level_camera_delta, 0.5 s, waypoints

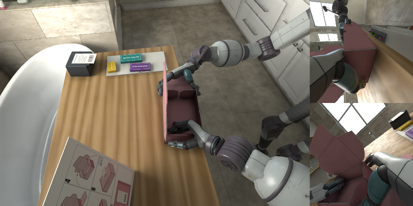R 103 674 547, -1 28 -96, -100 -1 0, 119, tips 18 -22 145, 29 147 140, 6 148 143. L 54 693 324, -82 57 -3, 5 2 -100, 5, tips 21 -47 152, 30 -71 153, 6 -72 153. Base. Camera 723, -2 81 59, 100 2 0

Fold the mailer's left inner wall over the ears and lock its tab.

R510481568512487511500t503494498i500507497m500491506 L499530497498503512495t502484494i500505498m500504499 B500500500
